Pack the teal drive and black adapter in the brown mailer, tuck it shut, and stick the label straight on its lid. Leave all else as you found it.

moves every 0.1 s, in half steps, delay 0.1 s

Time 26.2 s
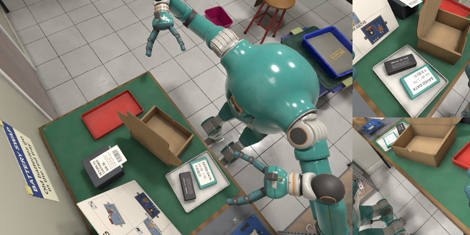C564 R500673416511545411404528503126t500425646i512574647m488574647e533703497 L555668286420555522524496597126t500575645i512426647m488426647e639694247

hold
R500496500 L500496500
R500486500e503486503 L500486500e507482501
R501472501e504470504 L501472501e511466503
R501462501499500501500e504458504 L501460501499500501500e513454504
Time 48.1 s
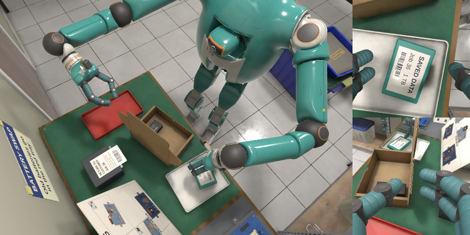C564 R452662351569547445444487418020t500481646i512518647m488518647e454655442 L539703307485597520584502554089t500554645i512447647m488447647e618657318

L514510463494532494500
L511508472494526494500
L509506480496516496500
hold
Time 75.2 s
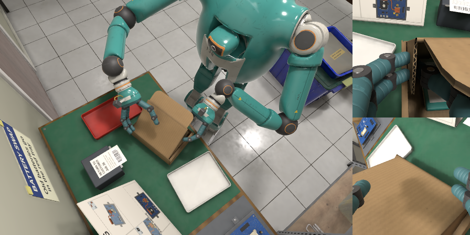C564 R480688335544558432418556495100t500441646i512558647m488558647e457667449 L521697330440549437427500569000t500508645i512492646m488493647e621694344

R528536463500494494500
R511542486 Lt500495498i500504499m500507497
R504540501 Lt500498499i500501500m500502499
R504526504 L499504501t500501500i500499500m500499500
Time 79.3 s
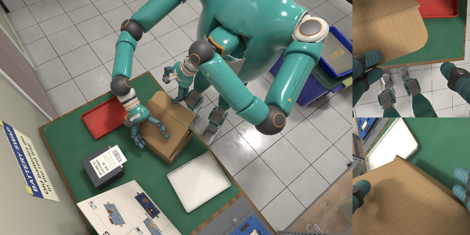C564 R488699327550557434420560491100t500442646i512558647m488559647e464673440 L506676369467594507454477586069t500544645i512458647m488458647e582650326

L504528507477500517500m500499500
L503526506473500521500i500498500
Rm500498501 L501526501472502523500
L500530500470502524500
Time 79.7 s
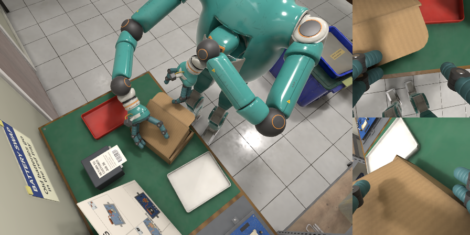C564 R488699327550557434420559491101t500441646i512558647m488559647e464673440 L508681371456589493456485588069t500544645i512458646m488458647e584654326

Rm500497500 L497532497470500524500i500497500e511538509
L494534494470500524500m500498500e514558517
L493534490472502523500i500497501e520564520
R504504499506500503500 L490536487477502520500i500497501m500497500e525560520
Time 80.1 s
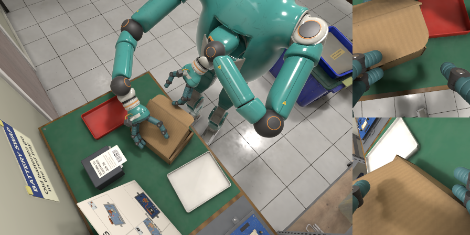C564 R488699327550557434420559491100t500441646i512558647m488558646e464673440 L508687371441577475458497590069t500544645i512458646m488458647e586661328

R509510494514500514500 L489538486486500511500e527554518
R513516490520500523500 L487538484500500500500i500497501e525550520
R513518490520500526500 L490536487514500489500i500497501m500501500e523546520
R511516492520502523500 L493532487520500486500e516532516
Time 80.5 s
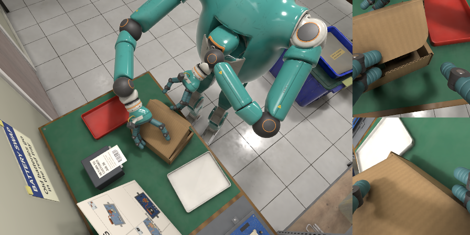C564 R489701326544567440415552495100t500441646i512558647m488558646e463669436 L506694369435569468458503591070t500544645i512457646m488456647e590673333

R510518493515502518500t500501500 L492524489516500487500e507514507
R508518497511500514500m500497501 L494514491511500492500i500496501
R506514500 L496504493
Rt500504501 L497500494501502499500i500496501
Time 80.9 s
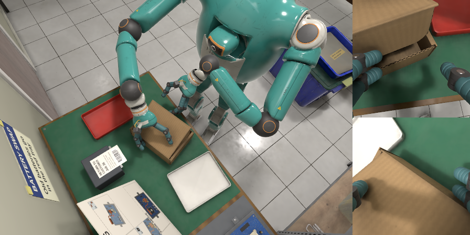C564 R490703325534578447409541501103t500438645i512558647m488558646e464664430 L505700368442577476457496590070t500544645i512458647m488457647e592678335

Rt500505501
Rt500506501 Li500495500
R506514500 L496504496501500499500
R507518496506498509500t500507501 L499514499506498494500
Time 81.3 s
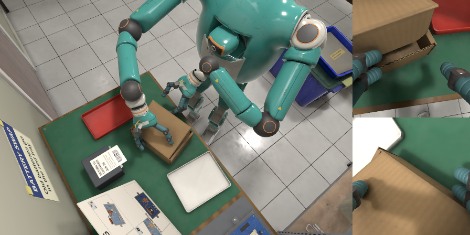C564 R490703325534578447409541501103t500438645i512558647m488558646e464664430 L505700368442578477458496591070t500544645i512458647m488457647e593678335

R509520494507498510500 L500520500509498494500
R507520496506500509500t500507501 L499516499509500494500
R504518499504500507500 L500512497506500494500
R506518500504500507500t500507502m500498501 L500512497504500496500
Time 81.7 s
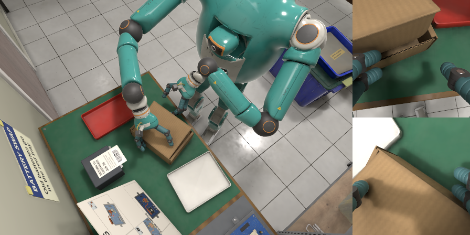C564 R491705324532580450407538502101t500439645i512558647m488558647e465663427 L506704369445581481457492590070t500544645i512457647m488457647e593679336

R504520501504500507500 L501510499503500497500i500496499
R506520500504500507500t500507502 L501504499
R503520500 L500500500
R503518500t500507501 L499498499i500497500
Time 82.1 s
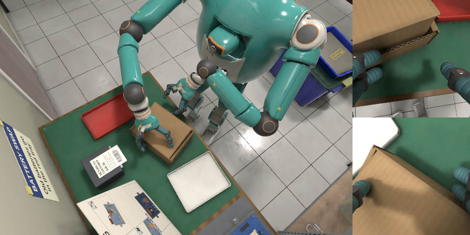C564 R491706324530582451407536502101t500440646i512558647m488558647e466663426 L507706370447583483456491590070t500544645i512456646m488457647e594680337

hold
hold
hold
L503484500t500491500i500508500m500508500
Rm500497500 L508470506499504499500t500488500i500512500m500512500
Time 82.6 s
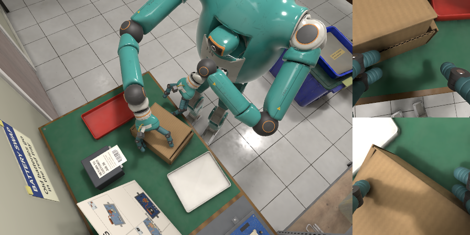C564 R491706324530582452406535502101t500441646i512558647m488558647e466663426 L507706370447583483456491590070t500544645i512456646m488457647e593681337

L510464504497510500500t500488500i500512500m500512500e496478484
L510464496496516501500t500488500i500512500m500512500
L510464487494520500500t500488500i500512500m500512500
L509464483493524499500t500488500i500512500m500512500
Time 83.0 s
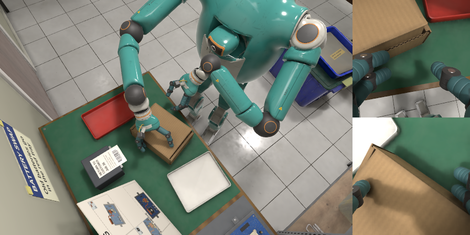C564 R491706324530582452406535501100t500441646i512558647m488557646e466663426 L509699371446583485462493592045t500531645i512468646m488470647e593677334

L507466479493526499500t500488500i500512500m500512500
L504470476494524500500t500495500i500512500m500508500
Rm500498501 L493478465494520500500t500495500i500505500m500506500
R501510501t500504501i500503500m500501501 L482488453496514501500t500496500i500505500m500504500
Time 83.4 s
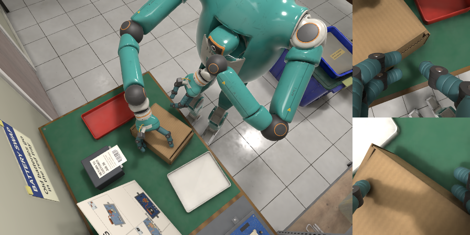C564 R491706324530582452406535501100t500441646i512558647m488557646e466663426 L510691367444582490480498598017t500517645i512482647m488483647e597671328

R497492503m500501501 L482502453497508500500t500497499i500501499m500503499
R492470503501502504500t500503501i500502500m500501501 L485514462t500498500i500502500m500502500e516490490
R482450501500498517500t500501501 L489522472500502500500t500498499i500502499m500503499e514498494
R476446504500494525500t500503499i500496500m500497500 L493528482t500500501i500501500m500501500
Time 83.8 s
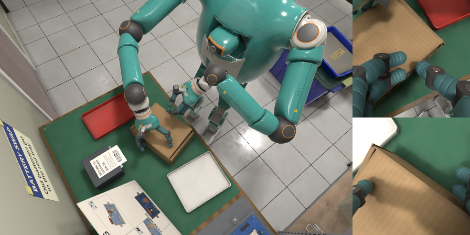C564 R491704324529583453406534502099t500444646i512560647m488559647e465661426 L507692358443582493487500599010t500514645i512486646m488487646e600667325

R476466504500496528500t500509499i500489500m500490499 L499540487t500498499i500501499m500502499
R480480503501496527500i500489500e492466494 L500538492t500500501i500500501m500499501
R484488504503494525500t500506500i500489500m500490500 L501532493m500499500
R484488504501494524500t500504500i500489500m500488500 L501524496i500500501
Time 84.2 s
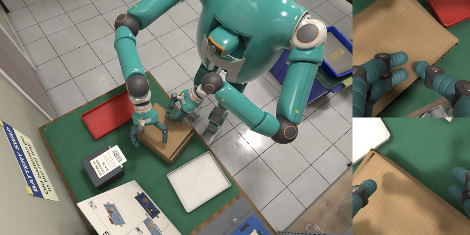C564 R486696325513588453401514499084t500451646i512552647m488552647e462653425 L506698355443582493488500599007t500513645i512487646m488489646e603670326

R484492504500494525500t500503500i500488500m500488500 L501522496m500498501
R484492504500496525500t500505500i500488500m500488500 L500520497m500497502
R484490504501496524500t500507500i500488500m500488500 L500518494m500496502
R482490504501494524500t500507500i500488500m500488500 L500516494m500495502
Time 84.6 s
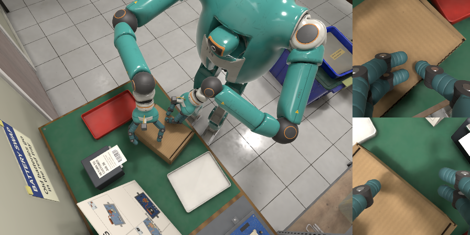C564 R482693326498589454400496495067t500455646i512539647m488539647e461649424 L506702354443582493488500599007t500513646i512487647m488490645e605672327

R482492504501494524500t500511500i500488500m500488500 L500514497m500495502
R484494504503496525500t500512500i500487500m500488500 L500514497m500494502
R486492503500496525500t500512500i500494500m500493500
R486494503500494525500t500513500i500494500m500494500 L500506497500500500500
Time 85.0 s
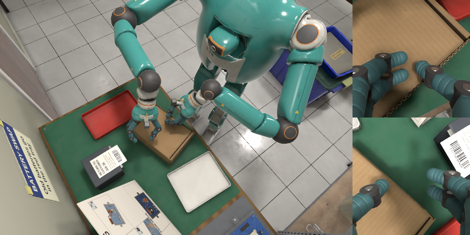C564 R478691327484588455403477492041t500467646i512524647m488525647e461645423 L506705353443582493488500599007t500513646i512487647m488490646e606673327

R483494503501494524500t500502499i500497499m500498499 L504486496499502499500m500493503
R484494501501494524500t500504499i500493499m500494499 L510466490499504499500
R486494500501496524500i500499500m500499500 L517458475493516501500m500497501
R487498499501496524500t500506499i500498499m500498499 L528472458489528500500m500502499e547456470
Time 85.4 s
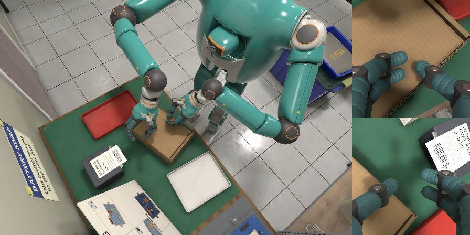C564 R474689327470583454409460487027t500475645i512518646m488519646e461643422 L507701352443582493489501599010t500513646i512487647m488485648e606671326

R489500497500494525500t500502500i500501500m500500501 L534482449486534500500m500503499e558454470
R489502497501494527500i500499500m500499500 L534488446486534500500m500503499e559458475
R489508494503494525500t500503499i500497499m500497499e509492486 L530492448486536500500
R489506491501496524500t500500501i500500501m500499500 L526492449486536500500
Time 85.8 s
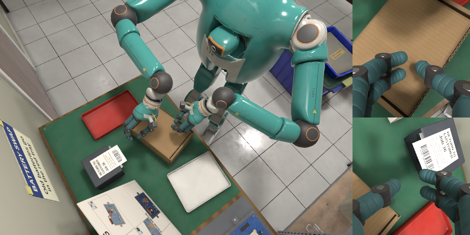C564 R471689327456577453419443484022t500479645i512517646m488518647e462642420 L514697342442582498512510599009t500513646i512487647m488486647e617662320

R490506490499496524500t500503499i500498499m500497499 L519492453486534500500
R492514491501494524500t500501501i500502501m500502501 L510496459484534499500
R490512490501494524500 L502494462484536499500
R490512487500496525500 L497496463484536499500
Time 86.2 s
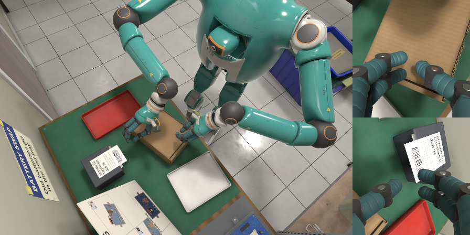C564 R469690325444568452431430480018t500481645i512516646m488516646e465642417 L518695332443582505537521591009t500513646i512487647m488487647e625655318

R493514487500494525500 L492496466486534500500
R493516487501494524500i500501500 L489498469486534500500
R492514486501496524500 L487498470484536499500
R493514487500496523500 L487498470483536500500
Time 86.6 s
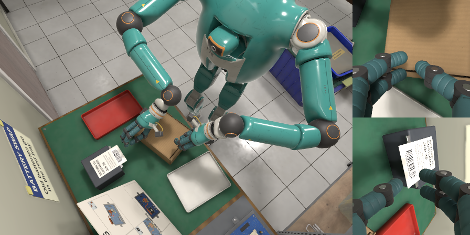C564 R466692322435557450446419478019t500481646i512517647m488518647e468643414 L517695325445583511559529575009t500513646i512487647m488487647e623652317

R494514489500496520500 L489498472486534500500
R493512490500496517500e513504487 L489498475486532500500
R496510493500496514500e511500489 L490498479489524500500
R496506493500498511500 L493498484492516500500
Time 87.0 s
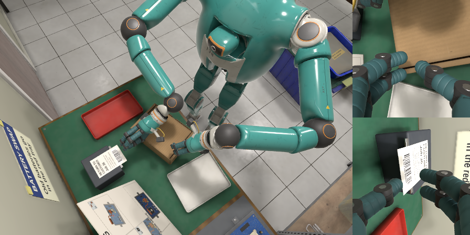C564 R465695320428546448460411476020t500481646i512518647m488518647e471645411 L514694319449584516576536554009t500513646i512487647m488487647e618650316

L497500492496510499500
hold
L500500500500500500500
hold
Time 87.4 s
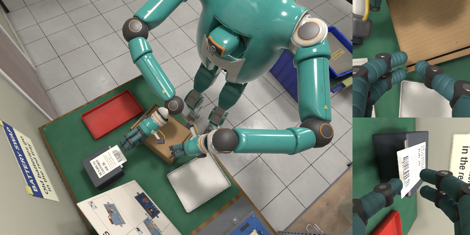C564 R464696319426543448465410476020t500481646i512518647m488518647e473646410 L513694317450585517580538546009t500513646i512487647m488487647e616650316

R500502500500500503500 L500500500
R496514499499500504500
R489526497497500506500
R482528493496500504500
R480524489496500504500t500504500i500496500m500496500
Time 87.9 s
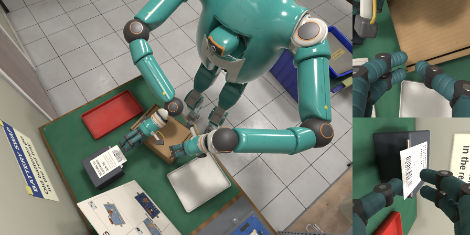C564 R463698318425540447468408477020t500481646i512518647m488518647e473648410 L513694317450585517580538547009t500513646i512487647m488487647e616650316

R480518486t500505500i500495500m500495500
R482514487t500505500i500495500m500495500
Rt500505500i500495500m500495500
R497502497t500505500i500495500m500495500
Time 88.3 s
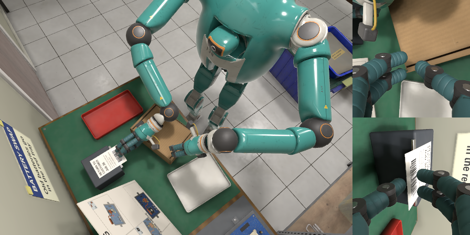C564 R459702316424537447469407478011t500486646i512514647m488514647e475651409 L513694317450585517580538547009t500513646i512487647m488487647e616650316

Rt500505500i500495500m500495500
Rt500505500i500495500m500494500
Rt500505500i500495500m500494500
Rt500503499i500498499m500498499
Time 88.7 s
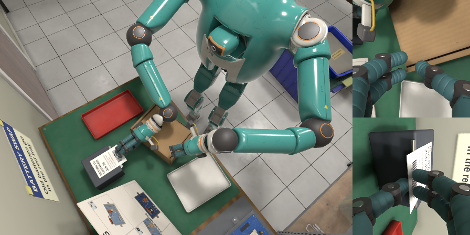C564 R458702315424538447469407478001t500491646i512509647m488509647e475651409 L513694317450585517580538547009t500513646i512487647m488487647e616650316

Rt500506496i500496497m500496497
Rt500509495i500493496m500493496
hold
Rt500508496
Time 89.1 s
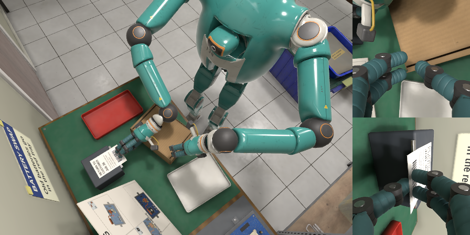C564 R458702315424537447469407478000t500493645i512508646m488508646e475651409 L513694317450585517580538547009t500513646i512487647m488487647e616650316

R501500501
R503488503
R504472504m500492497
R510460507e487472501
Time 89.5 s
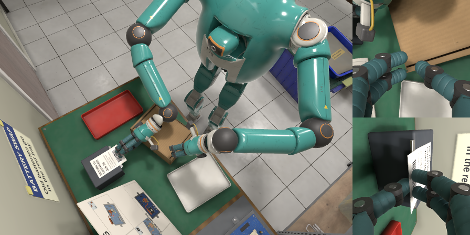C564 R458701315424537447469407478000t500493645i512508646m488507646e475651409 L513694317450585517580538547009t500513646i512487647m488487647e616650316

R511452509e487466501
R513446510
R518440513
R538442527500498500500
